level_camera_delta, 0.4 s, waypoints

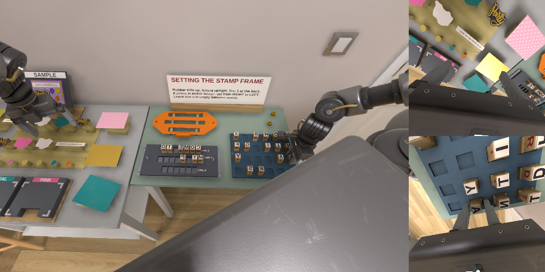R 359 684 363, 0 100 0, 2 0 100, 33. L -517 512 388, 0 100 0, 92 0 39, 110. Base. Head -28 55. Camera 717, 0 82 57, 100 0 0

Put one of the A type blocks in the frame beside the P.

R500500500500500500467 L500500500 B500500500 E501500
